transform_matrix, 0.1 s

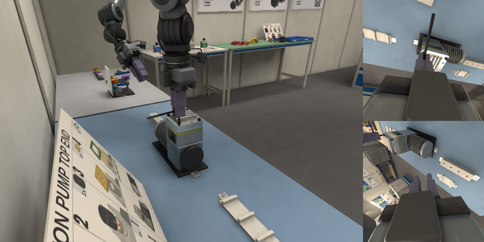R 299 -293 227, 0 71 -70, 0 -70 -71, 20. L 433 18 200, 0 0 -100, -30 -95 0, 4. Base. Camera 854 408 434, -67 -61 -42, -66 75 -3
right matrix: 1.000 -0.004 0.001 0.299 -0.003 -0.705 0.709 -0.293 -0.002 -0.709 -0.705 0.227; gripper: 0.020
left matrix: 0.953 -0.302 -0.001 0.433 -0.302 -0.953 -0.003 0.018 0.000 0.003 -1.000 0.200; gripper: 0.004
base: 0.000 0.000 0.000

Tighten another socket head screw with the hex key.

left matrix: 0.948 -0.319 0.000 0.433 -0.319 -0.948 -0.003 0.018 0.001 0.003 -1.000 0.196; gripper: 0.000
